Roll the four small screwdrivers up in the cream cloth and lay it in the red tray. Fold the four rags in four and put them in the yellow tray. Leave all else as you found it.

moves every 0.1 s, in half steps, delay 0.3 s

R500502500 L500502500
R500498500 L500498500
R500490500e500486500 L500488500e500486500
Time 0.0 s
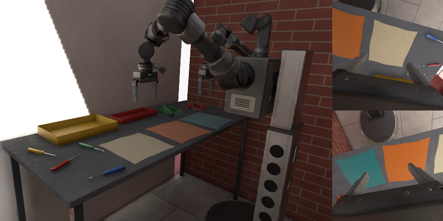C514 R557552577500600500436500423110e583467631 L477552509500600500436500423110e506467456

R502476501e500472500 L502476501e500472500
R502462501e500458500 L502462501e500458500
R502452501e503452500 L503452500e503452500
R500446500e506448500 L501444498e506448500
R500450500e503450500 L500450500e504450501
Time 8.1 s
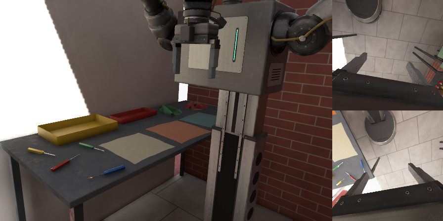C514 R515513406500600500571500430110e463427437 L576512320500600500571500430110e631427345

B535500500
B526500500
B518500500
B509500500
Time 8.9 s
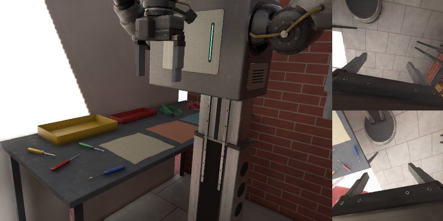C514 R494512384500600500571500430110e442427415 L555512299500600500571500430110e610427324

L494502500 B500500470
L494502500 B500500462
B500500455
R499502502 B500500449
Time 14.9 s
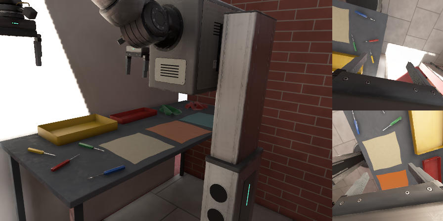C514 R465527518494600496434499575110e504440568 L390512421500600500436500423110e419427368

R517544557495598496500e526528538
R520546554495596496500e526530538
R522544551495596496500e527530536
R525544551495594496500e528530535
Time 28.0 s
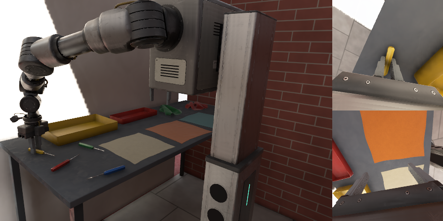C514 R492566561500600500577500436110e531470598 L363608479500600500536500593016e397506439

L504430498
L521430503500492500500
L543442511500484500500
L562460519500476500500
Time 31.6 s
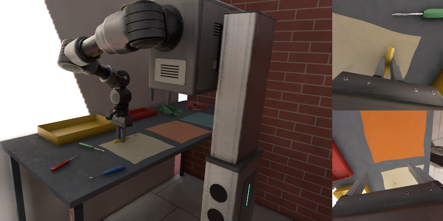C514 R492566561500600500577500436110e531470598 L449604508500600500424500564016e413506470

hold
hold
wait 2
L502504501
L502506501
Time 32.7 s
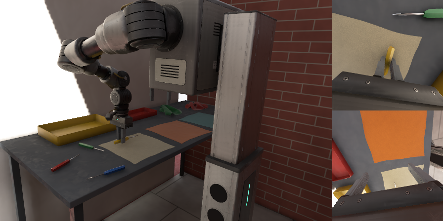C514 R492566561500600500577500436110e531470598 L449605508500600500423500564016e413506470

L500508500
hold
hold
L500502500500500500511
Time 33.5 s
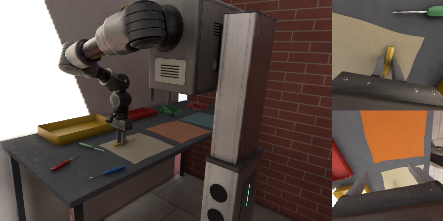C514 R492566561500600500577500436110e531470598 L449608508500600500423500564027e414508470

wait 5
L500484500
L500466500500498500500
L496448499500494500500
L491444495500486500503e483454496
L481454494500476500500
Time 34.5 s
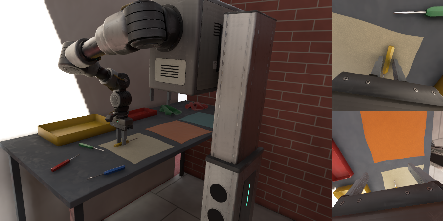C514 R492566561500600500577500436110e531470598 L449604509500600500423500564027e413506470

L477470493500468500500
L474484493500464500500
L472490492500464500505
L474494493500464500500
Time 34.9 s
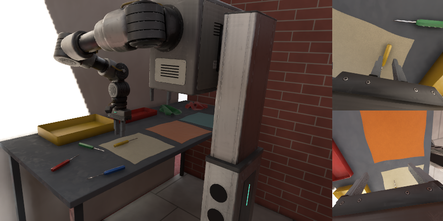C514 R492566561500600500577500436110e531470598 L446595508500600500414500552027e410500467

L472496492500464500506
L474496493500464500500
L472496492500464500500
L472498492500464500500
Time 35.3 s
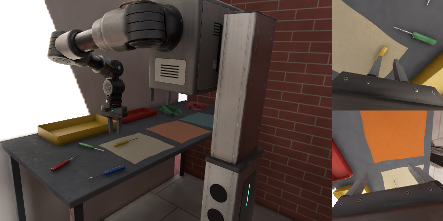C514 R492566561500600500577500436110e531470598 L441593506500600500404500529033e406499463

L472500492500464500500
L474500493500466500503e491484489
L474500493500464500500e489472491
L472498492500464500500
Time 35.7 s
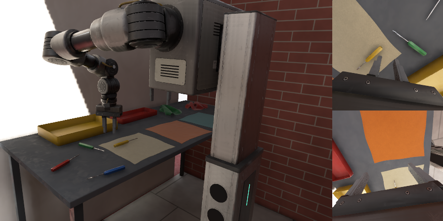C514 R492566561500600500577500436110e531470598 L436592505500600500400500507033e404499460

L474500491500464500500
L472500492500464500500
L474502493500464500503
L474500493500464500500
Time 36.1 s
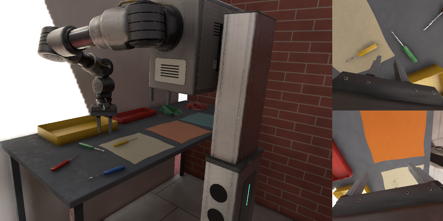C514 R492566561500600500577500436110e531470598 L430591504500600500402500481036e402496458

L474500493500464500500
L472500492500464500500
L474500491500464500503
L474500491500466500500e493498486
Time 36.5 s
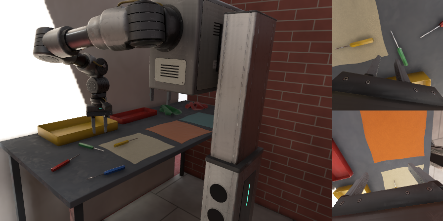C514 R492566561500600500577500436110e531470598 L425591502500600500410500457039e401497454

L472502492500466500500e494492489
L474502493500464500500e493496486
L474502493500464500500
L474502493500464500500
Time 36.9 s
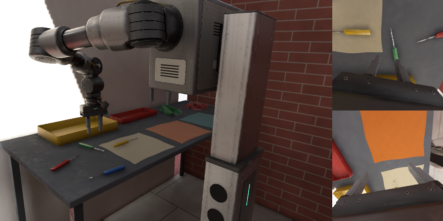C514 R492566561500600500577500436110e531470598 L419591501500600500423500436042e399498450

L472506492500464500503
L477514493500466500500
L478524495499472502500
L487528497499484502500
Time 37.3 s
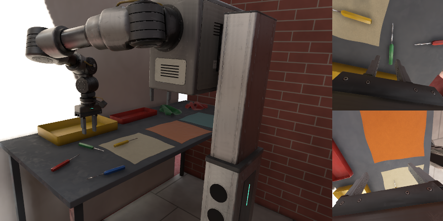C514 R492566561500600500577500436110e531470598 L414591499500600500442500419042e398498447

L496528499
hold
L501508498
hold
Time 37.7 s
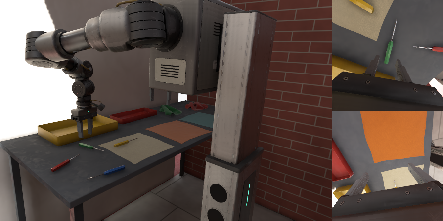C514 R492566561500600500577500436110e531470598 L410595498500600499456499410045e398501446

hold
hold
L497510503
L493518505
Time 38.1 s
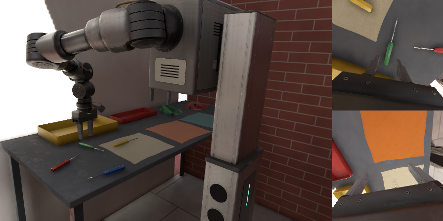C514 R492566561500600500577500436110e531470598 L411596498500600499456499410045e398502446

L489530509
L487538510
L488542508
L492542506
L497534503
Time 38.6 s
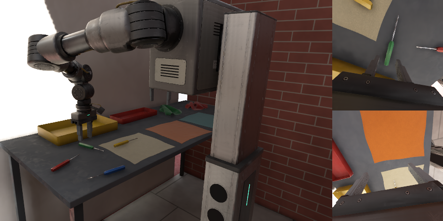C514 R492566561500600500577500436110e531470598 L409599499500600499455499410045e399504447

L499522502
hold
hold
L501502498
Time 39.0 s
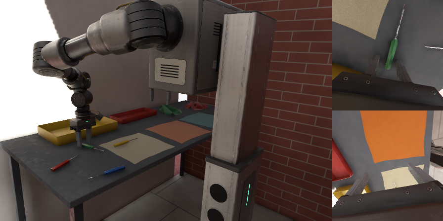C514 R492566561500600500577500436110e531470598 L408607501500600499455499410045e401509449

hold
hold
hold
L500502500500500500496
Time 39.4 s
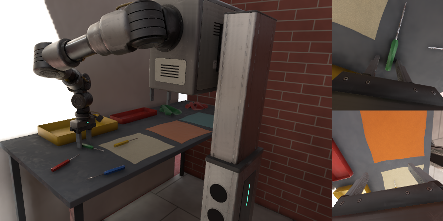C514 R492566561500600500577500436110e531470598 L408608501500600499455499410045e401509449

hold
L500502500500500500496
L500502500500500500496
L500502500500500500496
L500502500500500500496
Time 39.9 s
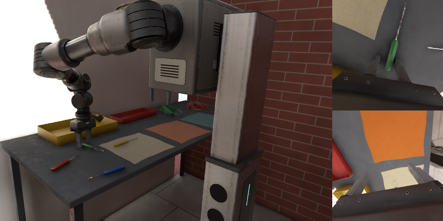C514 R492566561500600500577500436110e531470598 L408608501500600499455499410041e401510449

L500502500500500500496
L500502500500500500496
L500502500500500500496
L500502500500500500496
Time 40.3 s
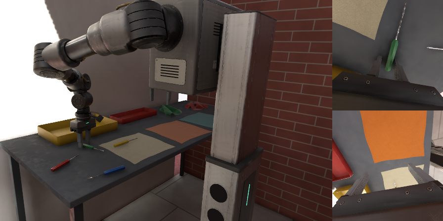C514 R492566561500600500577500436110e531470598 L408608501500600499455499410033e401510449

L500502500500500500496
L500502500500500500496
L500502500502500501496
L500500500502500501496
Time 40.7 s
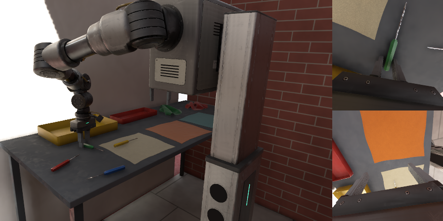C514 R492566561500600500577500436110e531470598 L408608501500600499455499410023e401510449

L501500498500500500496
L500502500500500500496
hold
L500502500500500500496
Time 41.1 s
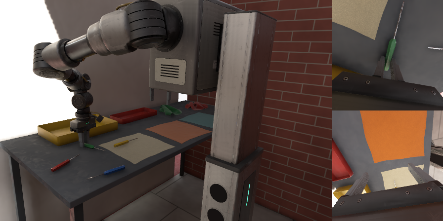C514 R492566561500600500577500436110e531470598 L408608501499600500455500410017e401510448

L500502500500500500505
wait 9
L501486498e494482500
L501468498
L504446501500502500500
L510438503498508499500
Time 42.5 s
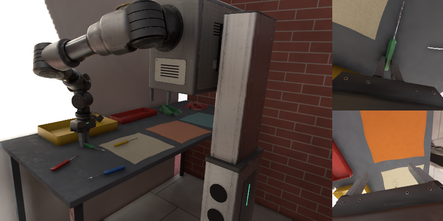C514 R492566561500600500577500436110e531470598 L408608501499600500455500410016e401509448

L522448511498520499500
L534466516500530500500
L542484518500534500500
L543490521500534500500
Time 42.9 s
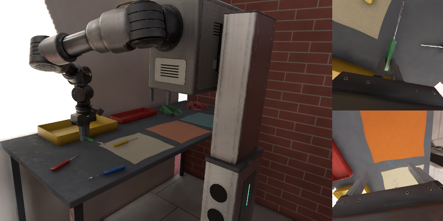C514 R492566561500600500577500436110e531470598 L409597501499600500452500412016e399501448

L544496519498534499500
L544498519498536499500
L542498518500536500500e514488530
L543498521501536498500
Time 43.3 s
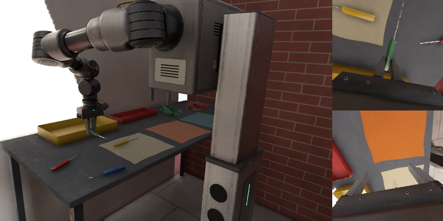C514 R492566561500600500577500436110e531470598 L416594504499600500435499424016e400500452

L541498520501534498500
L541500520500534500500
L542502518500534500500
L544502519500536500500
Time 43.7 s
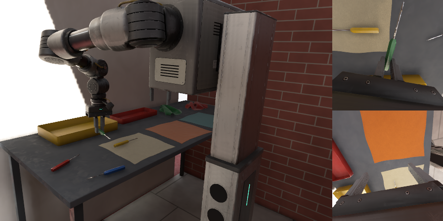C514 R492566561500600500577500436110e531470598 L426593509500600500417500445016e404498459

L544502519500534500500
L543502521500534500500
L541502520500534500500
L541502520500536500500
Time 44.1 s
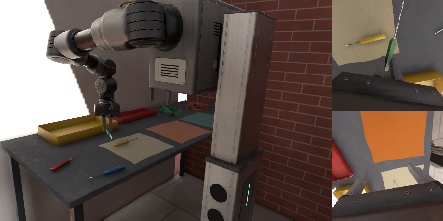C514 R492566561500600500577500436110e531470598 L433593512500600500407500464016e407498464

L542502518500536500500e527490536
L544502519498536499500
L542500518500534500500
L541502520500534500500
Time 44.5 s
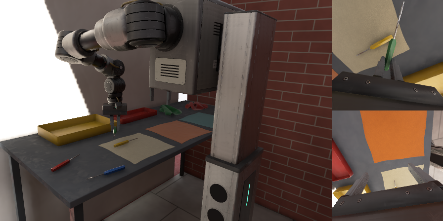C514 R492566561500600500577500436110e531470598 L443593517500600500400500491016e413498472

L541504520500534500500
L543504521500536500500
L541504520500534500500
L542504518500534500500
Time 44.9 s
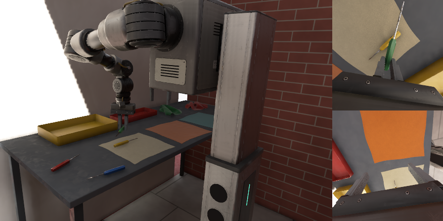C514 R492566561500600500577500436110e531470598 L450593520500600500401500512016e417497477

L544506519500534500500
L543508521500534500500
L541512520500536500500
L540518518500534500500
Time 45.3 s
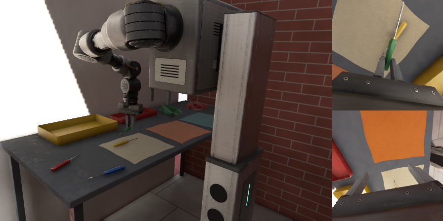C514 R492566561500600500577500436110e531470598 L459593524500600499407500536016e424497483

L531536513500526500500e534514519
L522554508501516498500e531528516
L510552503501508498500e517534504
L502536501e507530498
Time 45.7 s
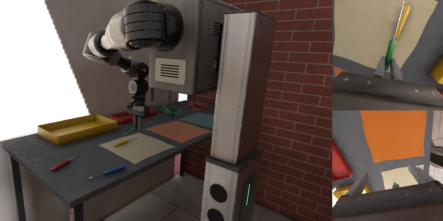C514 R492566561500600500577500436110e531470598 L468595528500600499418500558016e432498489

L498516499e500518494
hold
hold
hold
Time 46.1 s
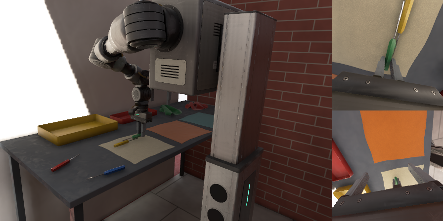C514 R492566561500600500577500436110e531470598 L470604529500600499423500564016e436503490

L502508501
L500512503
L502516501
L500514500e503518497
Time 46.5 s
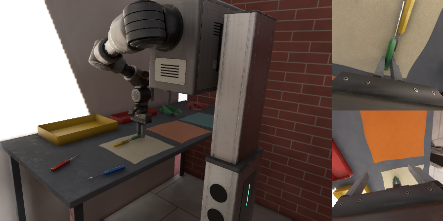C514 R492566561500600500577500436110e531470598 L470605529500600500423500564016e436505490

L500510500
hold
hold
hold
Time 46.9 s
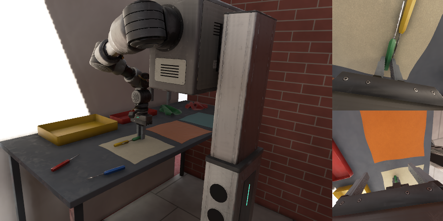C514 R492566561500600500577500436110e531470598 L470607529500600500423500564016e437508489

L500502500499500502510
hold
hold
hold
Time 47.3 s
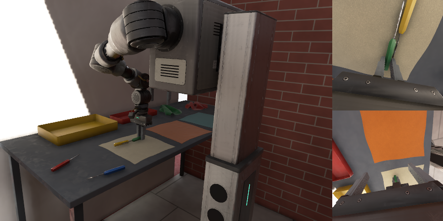C514 R492566561500600500577500436110e531470598 L470608529500600500423500564016e437508489

hold
hold
hold
hold
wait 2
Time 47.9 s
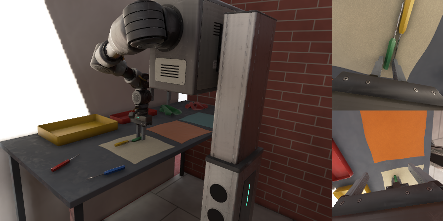C514 R492566561500600500577500436110e531470598 L470608529500600499423500564026e437508490

L500486500
L498468499
L495448493
L489438485500498500503
L472446468500496500500
L458464451500494500500
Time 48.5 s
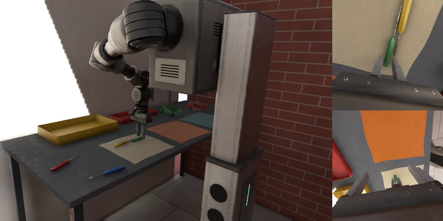C514 R492566561500600500577500436110e531470598 L470603529500600499423500564026e436506490

L449482440500492500500e434480451
L447488439500492500500e437484448
L449492437498492499500e439488445
L449494437498492499504e442490442
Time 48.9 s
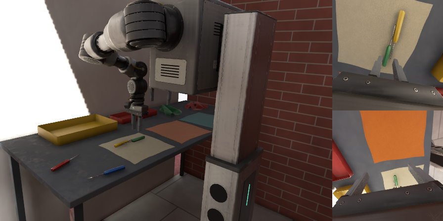C514 R492566561500600500577500436110e531470598 L464593522499600500421500561029e427499485

L447496439500492500500e446484443
L446496437500492500500e450486441
L449498437500492500500
L449498437500492500500
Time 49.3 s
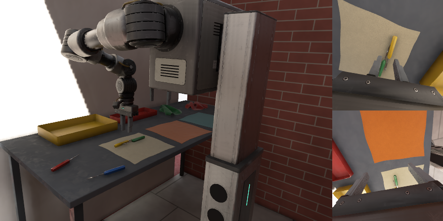C514 R492566561500600500577500436110e531470598 L453591510500600500418500557033e415496475

L449500437500492500500
L447500439500492500504
L446500437498492499500
L446500437498492499500
